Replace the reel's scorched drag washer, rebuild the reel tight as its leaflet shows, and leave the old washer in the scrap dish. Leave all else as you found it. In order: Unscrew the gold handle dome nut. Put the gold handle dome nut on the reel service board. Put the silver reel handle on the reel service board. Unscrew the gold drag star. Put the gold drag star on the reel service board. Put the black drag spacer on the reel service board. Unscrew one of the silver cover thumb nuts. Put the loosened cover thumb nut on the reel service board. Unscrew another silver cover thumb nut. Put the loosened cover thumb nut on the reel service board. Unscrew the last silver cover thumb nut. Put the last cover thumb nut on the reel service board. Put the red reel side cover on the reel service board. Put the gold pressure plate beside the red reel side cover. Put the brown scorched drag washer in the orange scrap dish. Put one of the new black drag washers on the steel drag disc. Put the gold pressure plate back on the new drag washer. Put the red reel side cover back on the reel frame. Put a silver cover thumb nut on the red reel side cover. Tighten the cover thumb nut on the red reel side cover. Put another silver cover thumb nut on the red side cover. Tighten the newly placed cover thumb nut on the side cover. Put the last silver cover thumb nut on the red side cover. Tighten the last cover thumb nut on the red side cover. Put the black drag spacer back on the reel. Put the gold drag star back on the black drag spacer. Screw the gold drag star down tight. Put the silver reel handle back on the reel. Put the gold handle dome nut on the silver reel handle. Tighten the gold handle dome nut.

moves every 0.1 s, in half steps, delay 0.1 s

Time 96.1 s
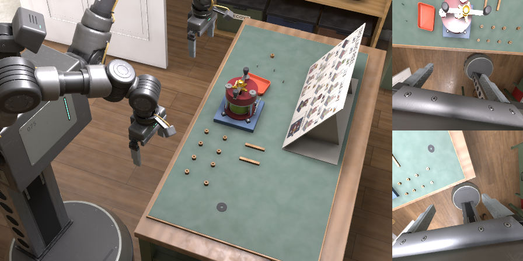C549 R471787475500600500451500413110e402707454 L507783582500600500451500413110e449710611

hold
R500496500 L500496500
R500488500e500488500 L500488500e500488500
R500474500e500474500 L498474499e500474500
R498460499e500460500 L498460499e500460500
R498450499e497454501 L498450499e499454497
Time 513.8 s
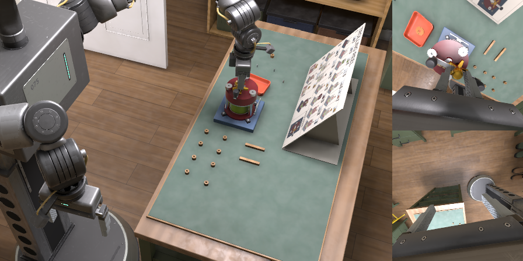C549 R442746389500600500403500526110e379674385 L540810566500600500513500401031e498724606

hold
hold
hold
L500502500500548500500
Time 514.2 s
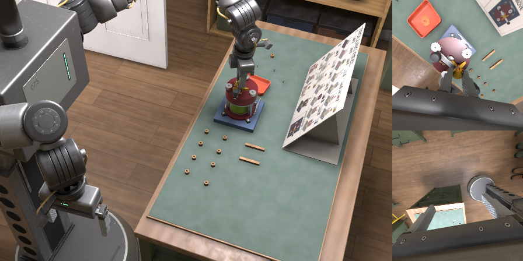C549 R442746389500600500403500526110e379674385 L541810566500600500519500402022e498724606

L500502500500596500500
L500502500500624500500e498482495
L500502500499628502500
L500502500500628500500
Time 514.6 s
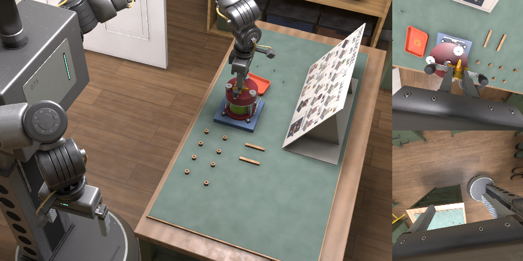C549 R442745389500600500403500526110e379674385 L541810566500600500448500415022e498721605

L500502500500626500500e496482494
L500502500500626500500e498488495
L500502500500628500500
L500502500500626500500e500500500
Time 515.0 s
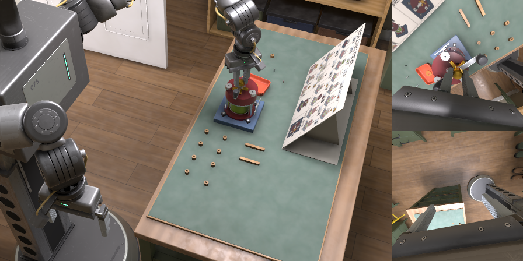C549 R442746389500600500403500526110e379674385 L541810566500600500403500474022e497719604

L500502500500628500500e502506501
L500502500500626500500
L500502500500626500500e500500500
L500502500500626500500
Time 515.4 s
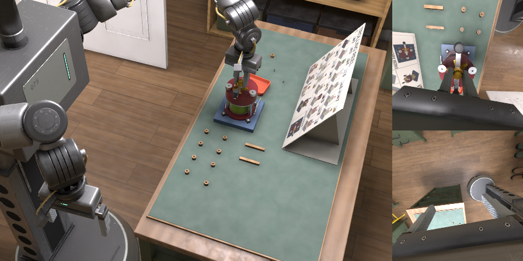C549 R442745389500600500403500526110e379674385 L541810566500600500418500558022e498719604

L500502500500626500500e500500500
L500502500500628500500e502506501
L500502500500628500500
L500502500500628500500e500502500
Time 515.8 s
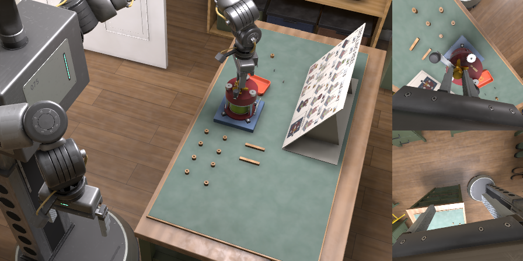C549 R442745389500600500403500526110e379674385 L541810566500600500503500600022e498719604

L500502500500626500500
L500502500500626500500e501506503
L500502500500626500500
L500502500500628500500e501504503
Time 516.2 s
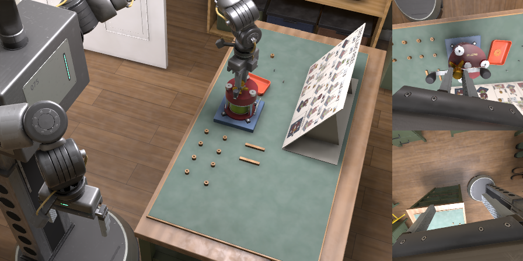C549 R442745389500600500403500526110e379674386 L541810566500600500571500570022e497719604

L500502500500628500500
L500502500500628500500e499502502
L500502500500626500500
L500502500500626500500
